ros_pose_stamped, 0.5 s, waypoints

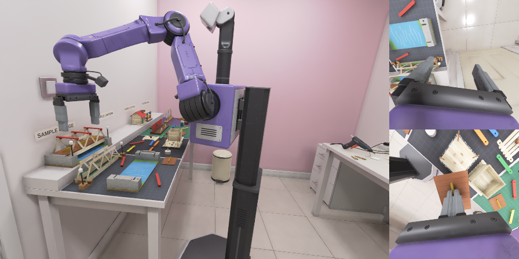R 377 -326 206, 3 10 -99, 94 -34 0, 3. L 375 452 304, 0 0 -100, 0 100 0, 94. Base. Camera -166 840 449, 36 -90 -25, -92 -39 5
right_pose: {position: {x: 0.3774, y: -0.3262, z: 0.2059}, orientation: {x: -0.817, y: -0.574, z: -0.041, w: 0.031}}
right_gripper: {position: 0.0031}
left_pose: {position: {x: 0.3748, y: 0.4518, z: 0.3044}, orientation: {x: 0.001, y: 1.000, z: 0.000, w: 0.001}}
left_gripper: {position: 0.0940}
base: {forward: 0.0000, left: 0.0000, turn_left: 0.000}

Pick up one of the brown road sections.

right_pose: {position: {x: 0.3769, y: -0.3277, z: 0.2065}, orientation: {x: -0.817, y: -0.574, z: -0.041, w: 0.031}}
right_gripper: {position: 0.0000}
left_pose: {position: {x: 0.3759, y: 0.4514, z: 0.3049}, orientation: {x: 0.001, y: 1.000, z: 0.000, w: 0.001}}
base: {forward: 0.0000, left: 0.0000, turn_left: 0.190}
